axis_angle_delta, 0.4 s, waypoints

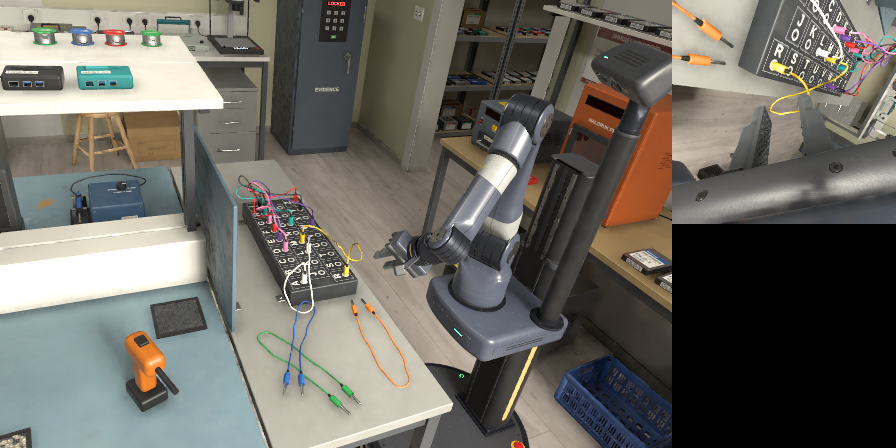R 373 -35 184, 21 -73 -65, 62 -42 66, 27. Base. Camera 997 852 924, -40 -75 -52, -91 41 12

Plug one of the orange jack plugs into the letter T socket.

position: -0.5 0.9 -3.1; rotation: -0.24 0.71 0.67 25.3
base: 0.0 0.0 0.0
